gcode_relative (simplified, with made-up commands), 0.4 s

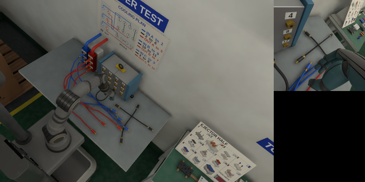R 475 -14 177, 2 27 -96, 23 -94 -26, 24, tips 13 21 104, 18 58 105, 4 57 105. Base. Camera -76 -409 1392, 50 19 -84, 61 -77 19

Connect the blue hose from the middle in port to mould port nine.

G91 G1 X-9.3 Y-66.7 Z-23.4 A-6.8 B3.8 C25.4 S24.0
